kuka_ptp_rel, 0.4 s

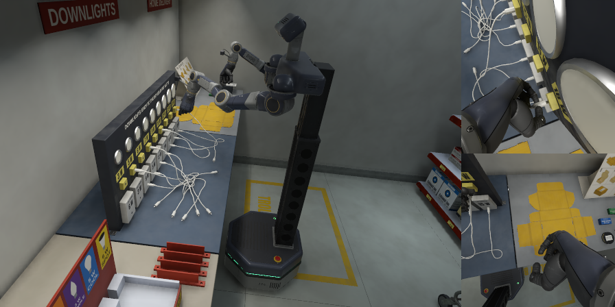R joints 89 80 -60 101 90 -108 54, 355 -387 300, -28 51 -82, 69 -48 -53, 10, tips 17 29 106, 18 65 107, 6 43 74, -10 40 66, -21 39 59. L joints -36 78 -39 21 18 -87 154, 613 -183 177, 43 -48 -77, 1 -85 53, 1, tips 18 -35 105, 19 -57 107, 6 -45 62, -10 -43 56, -22 -42 51. Torso joints 643. Base. Camera 227 1400 850, 3 -86 -50, -99 -8 8

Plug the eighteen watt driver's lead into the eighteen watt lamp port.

R: PTP_REL {A1 -0.12, A2 0.02, A3 -0.05, A4 -0.08, A5 -0.04, A6 0.03, A7 0.04}
R: GRIP(10.2)
L: PTP_REL {A1 -0.17, A2 0.42, A3 0.11, A4 -1.50, A5 0.04, A6 0.95, A7 -0.49}
L: GRIP(0.0)
L: SET_thumb({thumb_x 1.3, thumb_y -9.8, thumb_z -8.3})
L: SET_index({index_x 2.6, index_y 8.5, index_z -8.5})
